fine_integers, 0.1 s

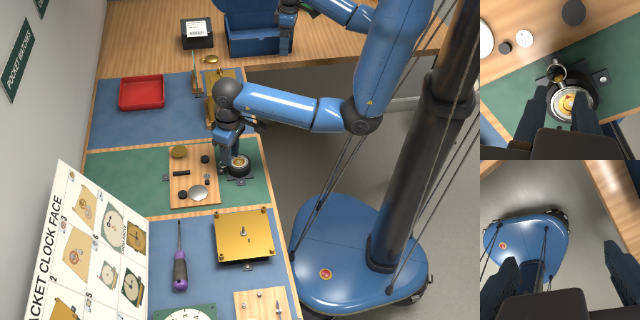R 358 -278 982, 0 0 -100, 0 -100 0, 94. L 423 220 917, 0 0 -100, -24 -97 0, 30. Base. Camera 171 1031 1798, 18 -66 -73, -97 -25 -1
35766,-27815,98207,31415,-6,9,9400,42278,22020,91682,31170,-3844,22,2975,0,0,0

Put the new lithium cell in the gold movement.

35831,-27795,98183,31413,-5,-1,9400,45828,24339,91332,30180,-8826,4,2973,10,-9,-1
